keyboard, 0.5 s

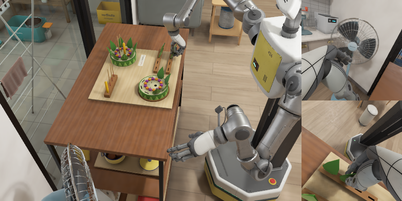R 109 1084 1421, -39 92 6, 90 39 -17, 3, tips 17 41 135, 26 60 136, 7 61 136, -10 43 71. L 92 926 643, -58 68 45, 67 9 73, 104, tips 9 10 133, 25 -112 135, 6 -113 135, -11 -113 131. Camera 1155, -2 73 69, 100 3 0

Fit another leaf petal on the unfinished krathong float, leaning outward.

R> a1 r19 s1 x3
